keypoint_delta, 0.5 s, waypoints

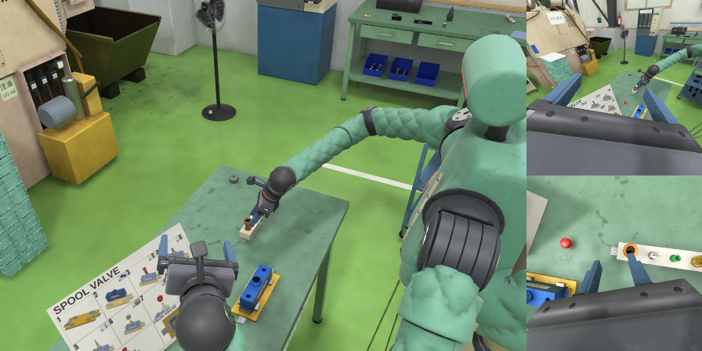R -31 1054 1137, -48 88 3, 8 1 100, 47. L -124 602 573, -20 19 96, 95 27 14, 110. Base. Camera 1169, 0 60 80, 100 -1 0

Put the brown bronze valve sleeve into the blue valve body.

R497502520491499521512499517 L500500500499500500499500499 B500500500
